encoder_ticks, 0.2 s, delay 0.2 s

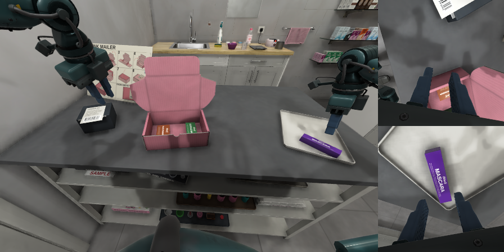R joints 101 74 -92 80 -95 112 -27, 409 -532 99, -20 -13 -97, 53 -85 0, 41. L joints 136 34 -125 90 -64 75 -75, 526 197 200, 25 0 -97, 84 -50 22, 26. Torso joints 315. Camera 114 -10 395, 77 -10 -63, -12 -99 0
3201,2887,1005,2962,971,3318,1744,41,3593,2436,623,3077,1322,2900,1193,26,315

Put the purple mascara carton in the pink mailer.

3117,2892,984,2969,969,3217,1761,41,3593,2436,623,3077,1322,2900,1193,26,315
